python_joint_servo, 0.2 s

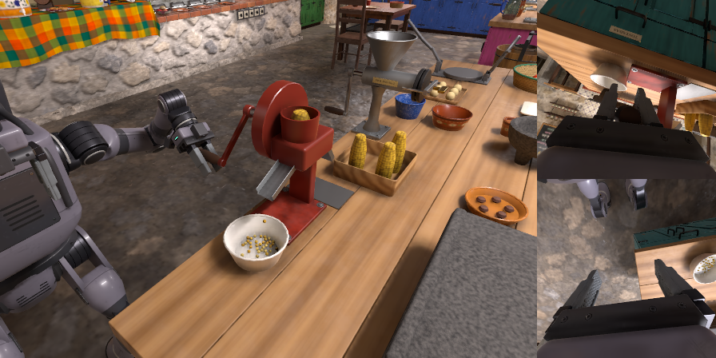R joints 143 1 -101 73 -37 98 -110, 340 23 1129, 0 0 -100, 0 100 0, 94. L joints 140 126 -100 138 89 -84 18, 314 436 978, 73 -11 -67, 1 99 -15, 32. Torso joints 268. Camera 885 -44 1445, -51 65 -57, 79 62 -1
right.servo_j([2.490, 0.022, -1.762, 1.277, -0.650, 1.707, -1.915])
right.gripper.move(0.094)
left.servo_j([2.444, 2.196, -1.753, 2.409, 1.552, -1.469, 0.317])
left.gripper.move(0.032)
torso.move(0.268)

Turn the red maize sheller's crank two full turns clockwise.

right.servo_j([2.489, 0.017, -1.763, 1.270, -0.649, 1.710, -1.916])
left.servo_j([2.429, 2.276, -1.799, 2.241, 1.539, -1.421, 0.096])
left.gripper.move(0.000)
